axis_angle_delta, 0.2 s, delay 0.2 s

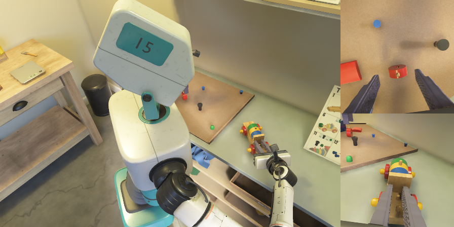R 492 -11 54, 23 88 -42, 97 -26 0, 20. L 320 461 94, 0 0 -100, -7 -100 0, 74. Base. Camera -5 -581 987, 15 69 -70, 94 -32 -12

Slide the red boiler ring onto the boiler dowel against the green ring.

right position: 0.0 0.0 0.0
left position: 0.0 0.0 -0.8; rotation: 0.68 0.47 0.56 0.2
